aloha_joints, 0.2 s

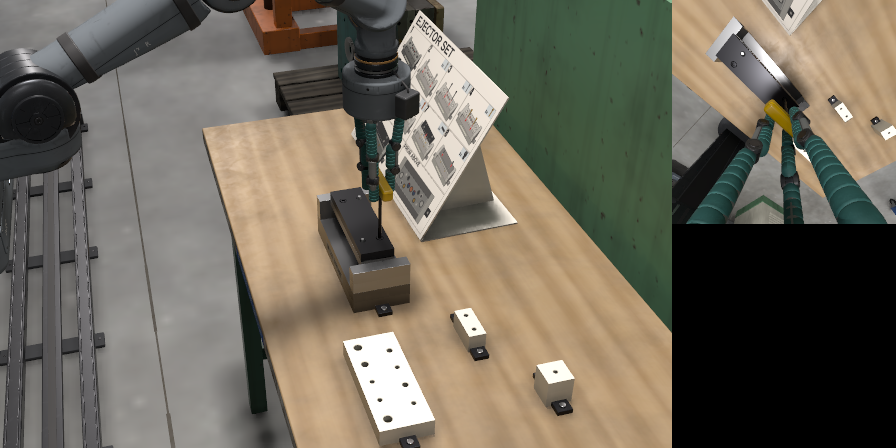R joints -8 -4 59 62 -19 70 82, 688 123 201, 0 0 -100, 100 2 0, 26. Torso joints 938. Base. Camera 335 -1057 966, 19 80 -56, 97 -25 -2
[-0.141, -0.072, 1.028, 1.075, -0.340, 1.217, 1.435, 0.21, 0.938, 0.000, 0.000, 0.000]

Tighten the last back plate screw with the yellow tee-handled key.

[-0.202, 0.005, 1.028, 1.072, -0.336, 1.227, 1.900, 0.00, 0.938, 0.000, 0.000, 0.000]
